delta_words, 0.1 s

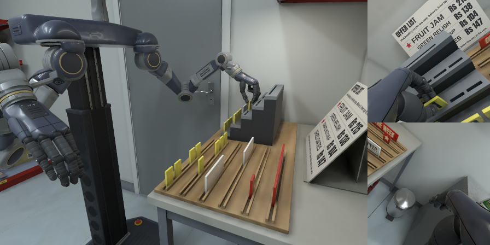R -258 203 383, 0 100 0, 88 0 -47, 96, tips 15 -12 123, 21 106 124, 4 106 125, -13 107 122, -28 104 102. L 305 202 987, 10 99 -7, -87 12 48, 9, tips 14 -34 125, 23 -59 125, 7 -58 125, -10 -43 56, -22 -42 51. Base. Camera 378, -1 29 96, 100 3 0

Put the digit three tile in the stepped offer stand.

R right 0 L left 5 up 16 near 5 tipaway 0 open 12t500506500i500493500m500493500r500501504l501503503 B500500500
